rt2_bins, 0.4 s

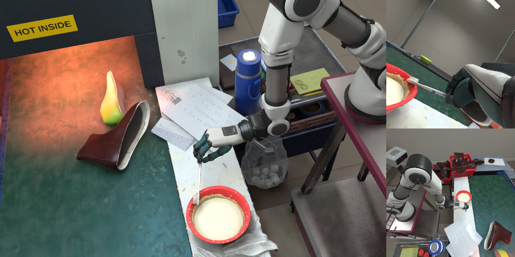R 827 -35 112, 61 1 -79, 79 -4 61, 4, tips 15 37 124, 23 56 124, 6 57 124, -10 42 57. Camera 942 679 1128, -9 -63 -77, -98 21 -6

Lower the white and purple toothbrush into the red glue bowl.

0 125 135 137 107 128 130 255 128 129 128 128 127 128 128 127 129 128 128 128
